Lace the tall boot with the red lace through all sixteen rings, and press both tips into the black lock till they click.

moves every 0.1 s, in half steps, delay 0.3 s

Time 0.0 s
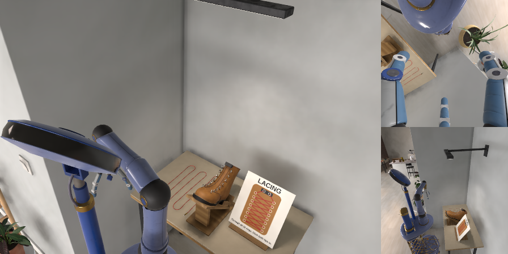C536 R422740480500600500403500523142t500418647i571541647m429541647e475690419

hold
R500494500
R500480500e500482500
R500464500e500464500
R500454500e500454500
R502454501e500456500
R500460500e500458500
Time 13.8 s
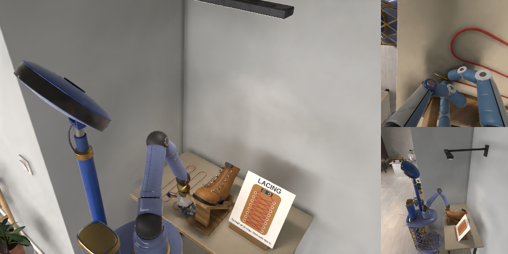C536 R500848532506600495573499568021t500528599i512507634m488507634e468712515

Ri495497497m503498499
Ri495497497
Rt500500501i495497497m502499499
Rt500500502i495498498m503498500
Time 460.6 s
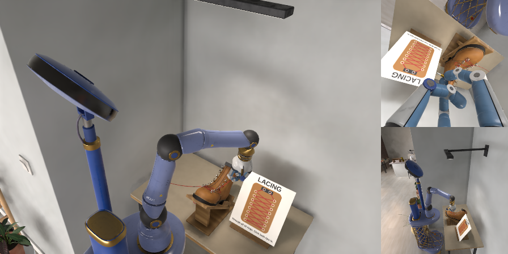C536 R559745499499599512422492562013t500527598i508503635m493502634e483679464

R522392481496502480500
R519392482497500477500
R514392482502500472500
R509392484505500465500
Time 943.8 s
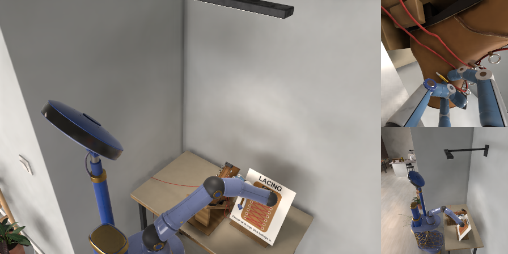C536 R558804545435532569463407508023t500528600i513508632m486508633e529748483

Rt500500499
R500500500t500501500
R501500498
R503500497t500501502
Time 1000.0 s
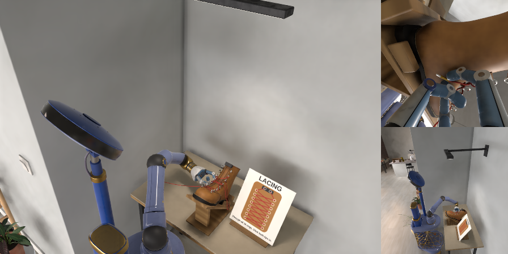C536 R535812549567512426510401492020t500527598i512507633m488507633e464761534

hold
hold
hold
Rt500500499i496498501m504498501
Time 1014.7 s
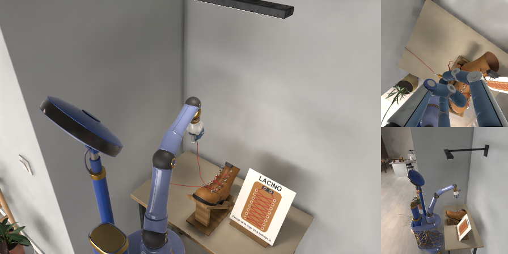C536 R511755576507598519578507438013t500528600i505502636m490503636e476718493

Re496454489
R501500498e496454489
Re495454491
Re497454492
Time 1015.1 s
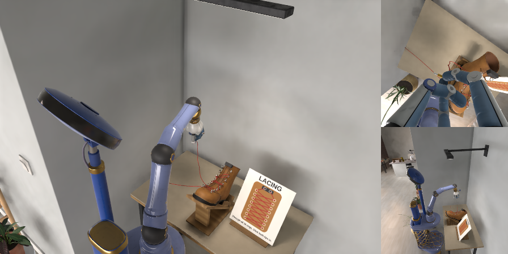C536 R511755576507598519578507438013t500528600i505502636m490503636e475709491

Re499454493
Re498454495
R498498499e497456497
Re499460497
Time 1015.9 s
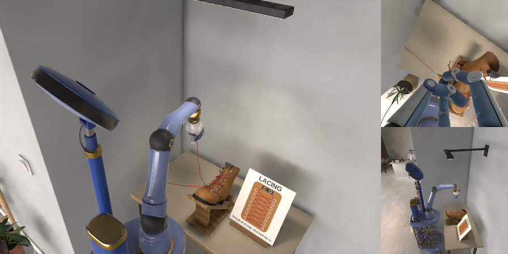C536 R511756576507598519578507438013t500528600i505502636m490503636e475690490

hold
R500498500e500488500
hold
hold
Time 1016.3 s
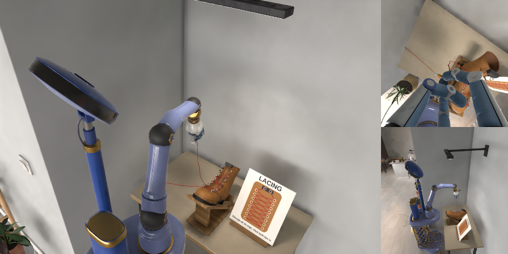C536 R511756576507598519578507438013t500528600i505502636m490503636e475686490

hold
hold
R508516493509500495500
R516536483520500489500
R522552475527502484500
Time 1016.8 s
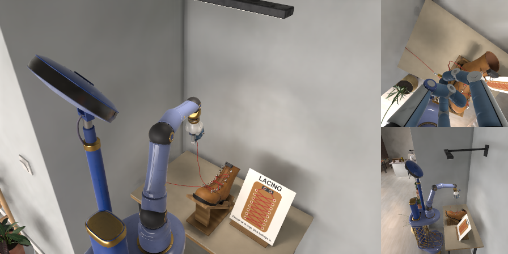C536 R511755576507598519578507438013t500528600i505502636m490503636e475685490

R528562471533502480500
R531566470534500478500
R533564466534500478500
R537558466532502477500
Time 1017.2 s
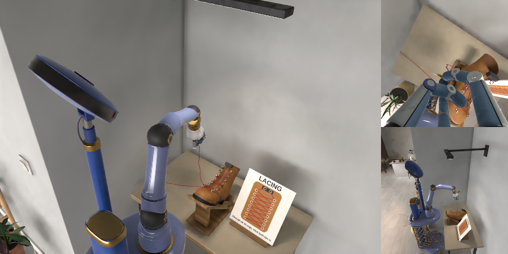C536 R514764573515593533579509439013t500528600i505502636m490503636e473681481

R542550464531502475500
R548540462531502475500
R554534458529504474500
R554528458521504477500
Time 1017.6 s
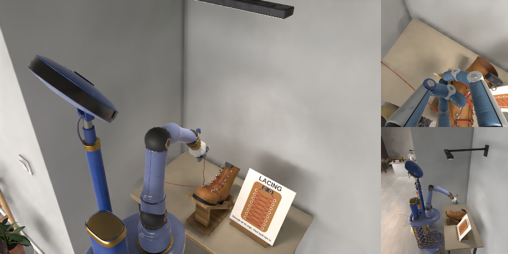C536 R524778567532577556580510441013t500528600i505502636m490503636e473680476

R553522460513506480500
R551516459505506485500
R550510461497506488500
R547506464494506489500
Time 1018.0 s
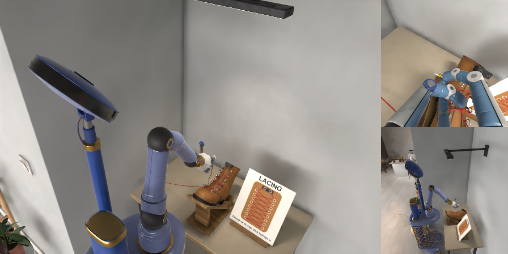C536 R534783560543561566580507441013t500528600i505502636m490503636e476681479

R544502470496506489500
R541496486503504488500
R539490502510502487500
R528494510515506485500
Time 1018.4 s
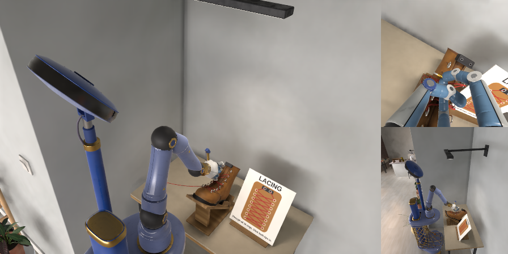C536 R544785552552558563578499437013t500528600i505502636m490503636e479682481

R517498512516512483500
R508502510511510485500
R504506511507506490500
hold
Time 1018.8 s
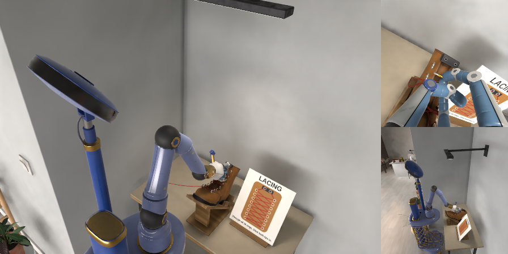C536 R552784552559548565575497434013t500528600i505502636m490503636e482685487

R501502503
R500500500
hold
hold
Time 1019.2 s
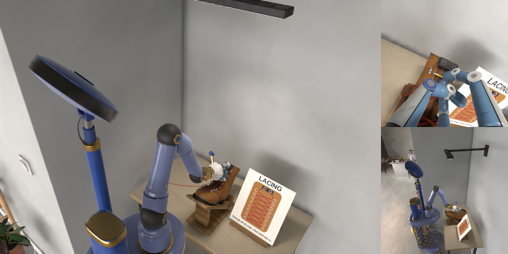C536 R553784554564541565572495431013t500528600i505502636m490503636e482686492

R498500504
R498500505
R495500506
R494500508
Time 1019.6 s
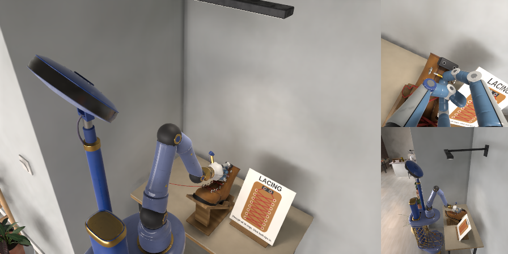C536 R553784554564541565572495431013t500528600i505502636m490503636e482687492

R494502508
R497502507
R497500503
R495498502
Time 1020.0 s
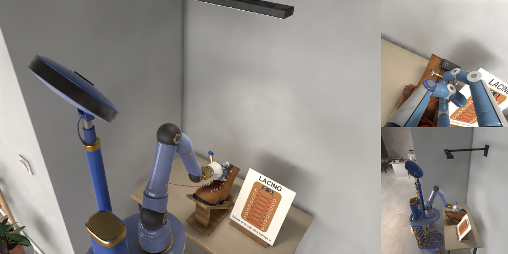C536 R552785555564541565572495431013t500528600i505502636m490503636e482687493

R496498505
R498500505
R498502504501496503500
R496502505503492503500
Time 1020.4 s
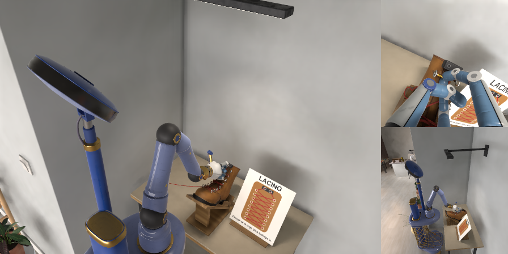C536 R551785556564541565572495431013t500528600i505502636m490503636e481687493

R496502505503490503500
R495502506503490503500
R495500506503492503500
R496500505503494503500
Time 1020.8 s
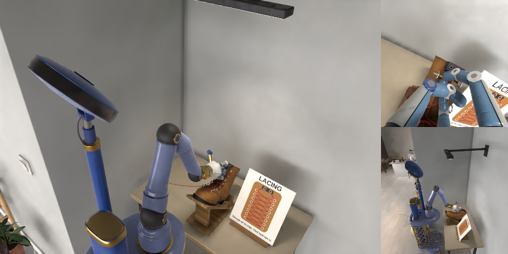C536 R550785557561541567575497434013t500528600i505502636m490503636e483687492

hold
R499500502500498500500
hold
hold
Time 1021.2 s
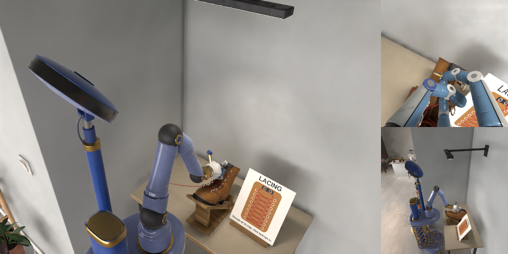C536 R549785558557542571578500438013t500528600i505502636m491503636e484687492

hold
R498500504
hold
hold
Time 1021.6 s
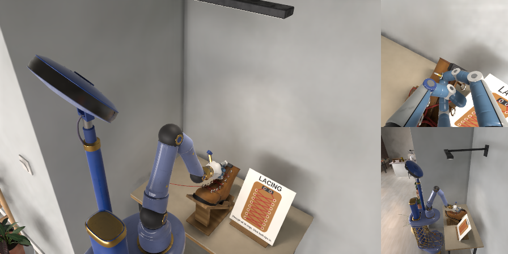C536 R549785558557542571579499438013t500528600i505502636m491504636e484687492

Rt500499499
R497502503
hold
hold
R500500500t500500501i495498497m504498498
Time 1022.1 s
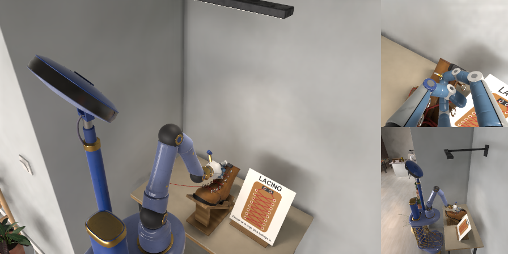C536 R548785559557542571578499438013t500527599i506503636m491504636e484687492

hold
hold
hold
hold
hold
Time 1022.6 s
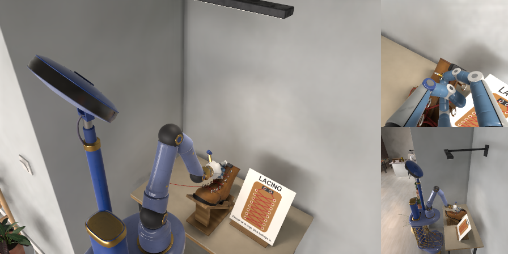C536 R548785558557542571579499438013t500527600i506503636m491504636e484687492

R502502501506500507500
R502502501510498511500
R502502501513498515500
R500502500511498514500
R499502502507498510500
R501500503503500503500
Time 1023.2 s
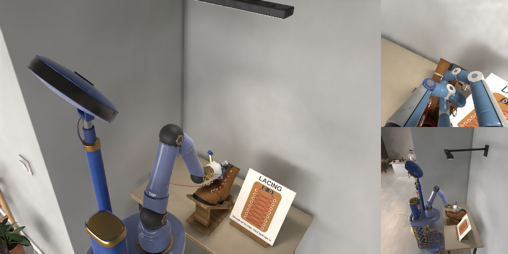C536 R549785558554541574579506439013t500527600i506503636m491504636e486687491

hold
Rt500500498
hold
R499502502
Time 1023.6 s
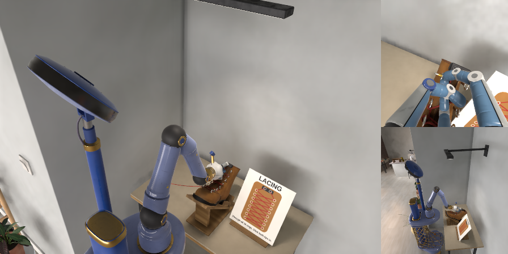C536 R549785558551541575578513439013t500527600i506502636m491504636e487687490

hold
hold
R498500504
hold
hold
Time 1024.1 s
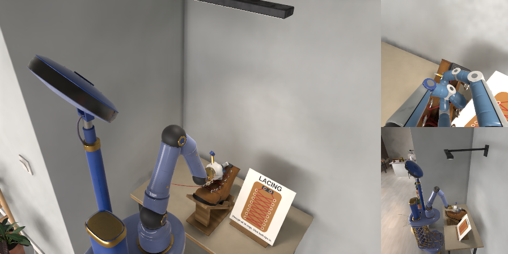C536 R548785558551541575578513439013t500527598i506502636m491505636e487687490

R498502504
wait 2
Rt500477528i499501495m503498496
Rt500460535i505504494m498501495
Rt500458529i510507494m493504494
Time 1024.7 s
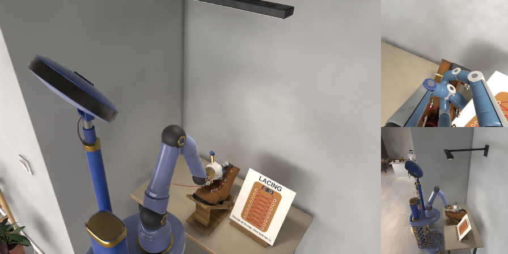C536 R548785558551541575578513439013t500527598i506503637m492505636e487687491

Rt500473512i510508495m491504496
R498500499i504504499m493504496
R499498497t500494503i501501502m494503500
R495496491t500498501m495502501
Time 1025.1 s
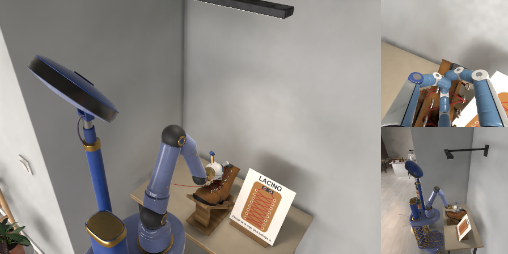C536 R548785559551541576579513440013t500488630i514508630m488508630e487687491

R492494488m496502502
R491492485m498501503
R490490482m501499503
R490490484m503498502
